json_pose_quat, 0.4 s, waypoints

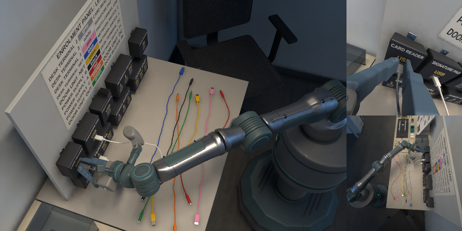R 660 690 191, 93 10 -34, 16 -98 15, 14. Base. Camera 117 1003 1254, 30 -48 -82, -86 -52 -1
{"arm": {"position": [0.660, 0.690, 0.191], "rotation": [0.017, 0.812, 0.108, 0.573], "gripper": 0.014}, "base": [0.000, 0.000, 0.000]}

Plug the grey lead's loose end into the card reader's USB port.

{"arm": {"position": [0.663, 0.689, 0.190], "rotation": [0.015, 0.810, 0.107, 0.577], "gripper": 0.029}, "base": [0.000, 0.000, -0.001]}
